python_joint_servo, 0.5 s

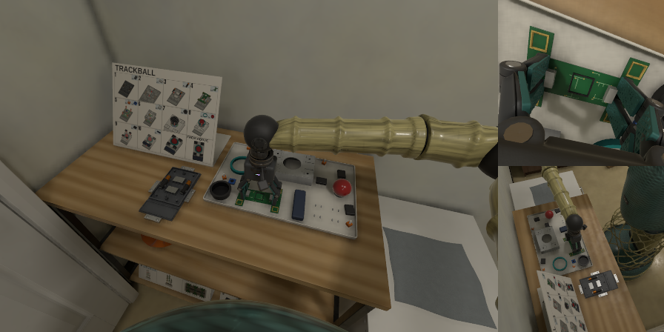R joints 94 19 84 115 91 84 -87, 561 119 818, 1 -1 -100, -4 100 -1, 83. Torso joints 524. Base. Camera 128 23 1375, 68 20 -70, 29 -96 0
arm.servo_j([1.633, 0.334, 1.463, 2.013, 1.580, 1.474, -1.510])
arm.gripper.move(0.083)
torso.move(0.524)
base.move(0.000, 0.000, 0.000)

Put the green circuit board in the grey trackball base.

arm.servo_j([1.659, 0.322, 1.488, 2.004, 1.618, 1.493, -1.509])
arm.gripper.move(0.075)
